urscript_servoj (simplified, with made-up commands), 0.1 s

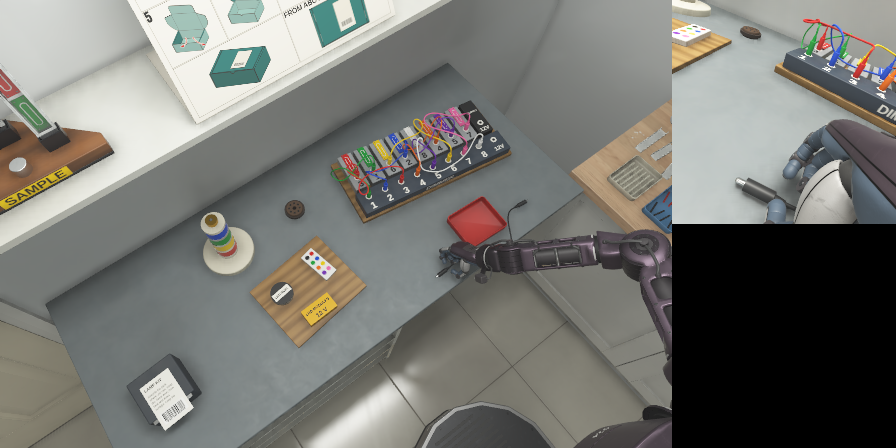R joints 74 42 -109 86 41 -25 86, 569 -117 19, -1 38 -93, 100 0 -1, 11, tips 14 23 90, 15 57 92, 5 36 62, -8 34 56, -18 33 50. Torso joints 794. Base. Camera 360 365 1261, 36 -23 -91, -57 -82 -2
servoj([1.2847, 0.7245, -1.8944, 1.5035, 0.7095, -0.4443, 1.5052])
rq_move(220)
set_thumb([0.014, 0.023, 0.090])
set_index([0.015, 0.057, 0.092])
set_middle([0.005, 0.036, 0.062])
set_ring([-0.008, 0.034, 0.056])
set_little([-0.018, 0.033, 0.050])
set_torso([0.794])
set_base([0.000, 0.000, 0.0000])

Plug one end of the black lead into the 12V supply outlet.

servoj([1.2443, 0.6801, -1.8924, 1.4419, 0.6836, -0.4109, 1.5105])
rq_move(218)
set_thumb([0.015, 0.022, 0.090])
set_index([0.015, 0.056, 0.092])
set_middle([0.005, 0.036, 0.063])
set_ring([-0.008, 0.034, 0.055])
set_base([0.000, 0.000, -0.0001])
